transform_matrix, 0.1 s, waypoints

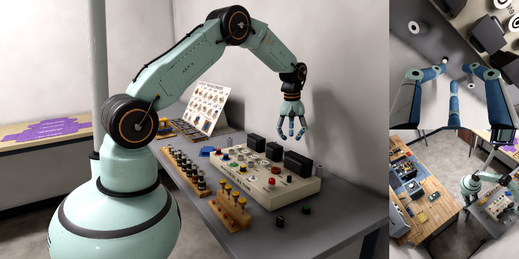R 609 64 135, 5 -3 -100, -23 97 -4, 37, tips 0 -26 147, 23 13 147, -23 13 146. Base. Camera -104 -574 493, 39 86 -33, 90 -43 -5
matrix: -0.971 -0.234 0.052 0.609 -0.235 0.971 -0.030 0.064 -0.044 -0.041 -0.998 0.135; gripper: 0.037; thumb: 0.000 -0.026 0.147; index: 0.023 0.013 0.147; middle: -0.023 0.013 0.146
base: 0.000 0.000 0.000

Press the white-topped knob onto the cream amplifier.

matrix: -0.938 -0.340 0.062 0.649 -0.342 0.940 -0.015 0.050 -0.053 -0.035 -0.998 0.084; thumb: 0.000 -0.027 0.147; middle: -0.023 0.012 0.146
